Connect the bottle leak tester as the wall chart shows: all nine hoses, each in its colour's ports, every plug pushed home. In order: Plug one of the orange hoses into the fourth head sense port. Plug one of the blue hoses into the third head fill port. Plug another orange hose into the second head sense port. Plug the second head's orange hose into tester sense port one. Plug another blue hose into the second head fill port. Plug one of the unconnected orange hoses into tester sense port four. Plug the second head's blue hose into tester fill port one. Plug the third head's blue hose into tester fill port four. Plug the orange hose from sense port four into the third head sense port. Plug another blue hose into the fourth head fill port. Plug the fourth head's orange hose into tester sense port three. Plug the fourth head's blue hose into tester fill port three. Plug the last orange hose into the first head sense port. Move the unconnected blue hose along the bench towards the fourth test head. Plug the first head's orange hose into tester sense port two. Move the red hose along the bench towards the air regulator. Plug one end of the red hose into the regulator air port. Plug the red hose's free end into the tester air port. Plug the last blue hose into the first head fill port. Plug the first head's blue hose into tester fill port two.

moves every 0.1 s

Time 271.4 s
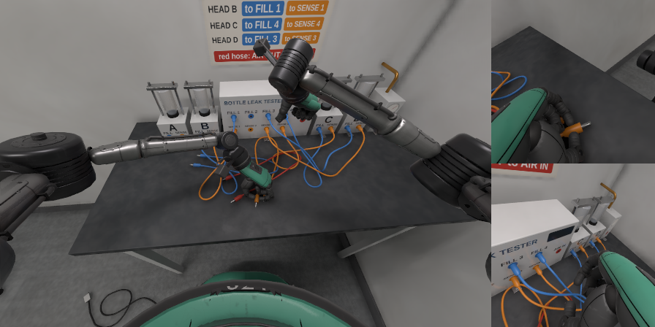C550 R534578353486597522583499556014t518527606i517567608m506544574r490540566l478539559e592558290 L512628313496596474402501518002t518465606i519442607m506456573r490460565l478461559e421558294 E500547

Lt503479486i504519487
Lm500500497r500500497l501499497
Lt503478486i505521486m500500497r500500497
Lm500500497l500500498
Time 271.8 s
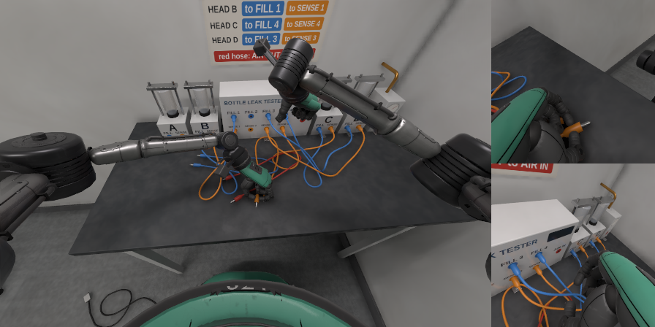C550 R534578353486597522583499556014t518527606i517567608m506544574r490540566l478539559e592558291 L512628313496596474402501518001t518465606i518442607m506456570r490460561l479460555e421558294 E500547

Lm500500497r500500497l500500498
hold
Lm500500497r500499497l500499498
hold
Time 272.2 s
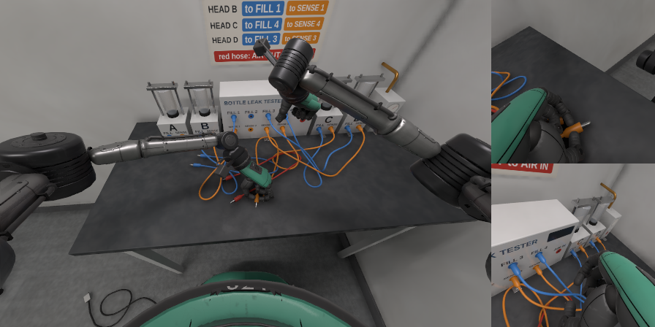C550 R534578353486597522583499556014t518527606i517567608m506544574r490540566l478539559e592558290 L512628313496596474402501518001t518465606i518442607m506456566r490460558l479460552e422558294 E500547

Lm500500497l500499498
Lm500500497r499499499
hold
hold
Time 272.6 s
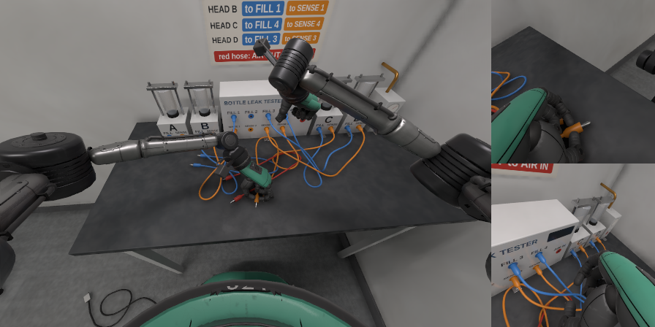C550 R534578353486597522583499556014t518527606i517567608m506544574r490540566l478539559e592558290 L512628313496596474402501518001t518465606i518442607m506456563r490459557l478459551e421558294 E500547

Lt502478485m500499499r500498499l500499500
hold
hold
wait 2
L498495501
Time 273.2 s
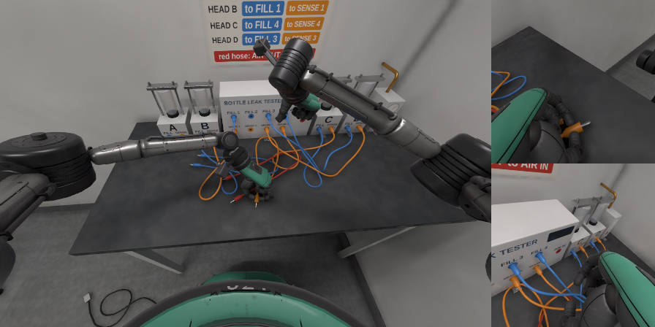C550 R534578353486597522583499556014t518527606i517567608m506544574r490540566l478539559e592558290 L512628313496596474402501518002t518465606i518442607m506455562r490457556l478458551e422558294 E500547

L496484502
L494472504t502480487i505520486e491484502
L490464506500498500500t501484490i504517489m500500499r500499499l500500499e487479501
L484462508500489501500t501488493i503513492
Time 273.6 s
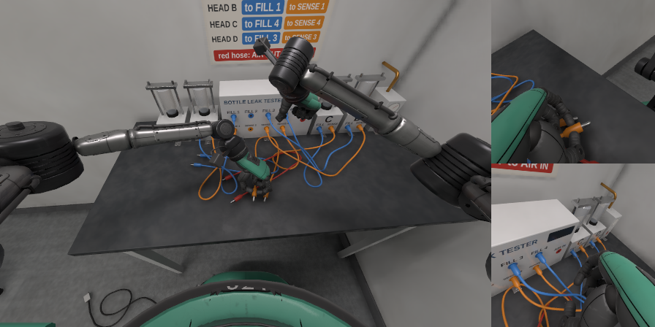C550 R534578353486597521583499556014t518527606i517567608m506544574r490540566l478539559e592558290 L509617315496596474401500517002t518465606i518442608m506455562r490457556l478458551e417552294 E500547

L480462510499479503500t500490494i502511493
L477466511498472503500t500489494
L477469511498469503500t501487492i503514491m500500501
L476474512498468503500t502485491i504516489l501500501e471476481
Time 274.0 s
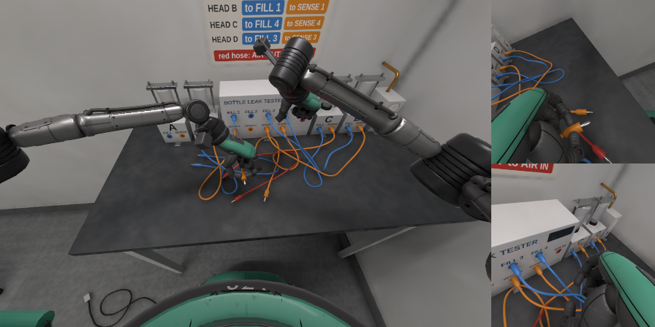C550 R534578353486597521582499557014t518527606i517567608m506544574r490540566l478539559e592558290 L500602319502596472402496479002t518465606i518442608m506455562r490456555l478458550e404543288 E500547

L476477512498468503500t502482489i504518487r500501501
L475481512497468503500t502480488i504519486
L475484512497468503500t502478486i505521484
L475487513497468502500
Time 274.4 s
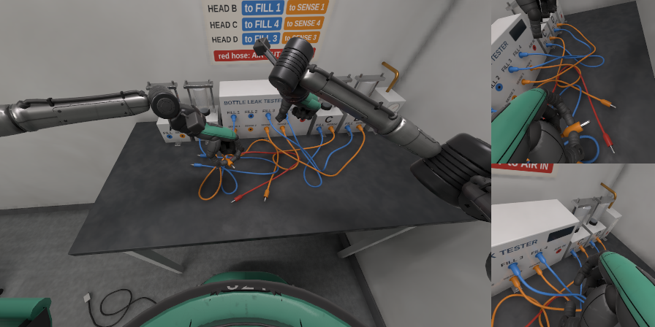C550 R534578353486597521582499557014t518527606i517567608m506544574r490540566l478539559e592558290 L490594325512595472423491437001t518464606i519442608m506455562r490457556l478458551e394535279 E500547

L475490513497468502500
L475493512496468502500e487490484
L475494512496468501500t502482489i504520485e490491486
L475496513496468501500t502485492i504517488r500499499l500500499
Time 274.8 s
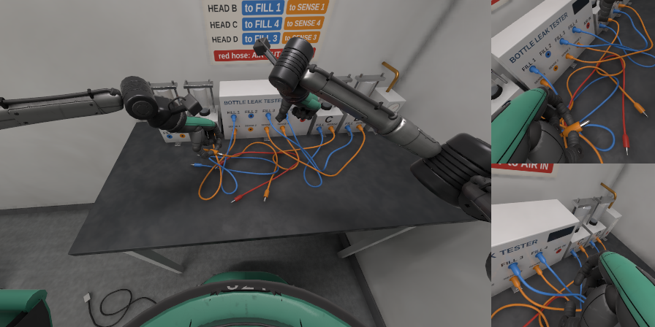C550 R534578353486597521582499557014t518527606i517567608m506544574r490540566l478539559e592558290 L479590330524594475461486409001t517464606i519442608m506455562r490457556l478458551e388531272 E500547

L475499513496467501500t501490495i503513491m500500499
L475502513497467500500t501491496i502512492
L475504513497468500500t501488494i503514490
L476506513496468499500t501492496i503511492
